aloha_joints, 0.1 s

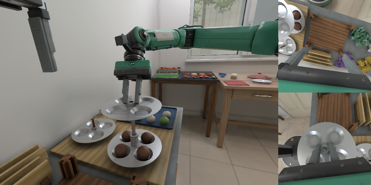R joints 98 37 -97 101 -63 58 -37, 575 -35 1026, -5 57 -82, 100 8 -1, 25. L joints 113 36 -97 85 -72 99 -131, 638 205 1152, 0 0 -100, 0 100 0, 110. Torso joints 611. Base. Camera 449 302 1164, 27 -91 -31, -96 -27 -5
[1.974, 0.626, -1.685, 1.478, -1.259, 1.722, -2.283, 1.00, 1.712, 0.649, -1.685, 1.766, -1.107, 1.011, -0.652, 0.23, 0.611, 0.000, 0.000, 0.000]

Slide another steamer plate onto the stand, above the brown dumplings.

[1.974, 0.625, -1.685, 1.478, -1.259, 1.722, -2.283, 1.00, 1.704, 0.649, -1.692, 1.770, -1.119, 0.997, -0.644, 0.00, 0.611, 0.000, 0.000, 0.000]
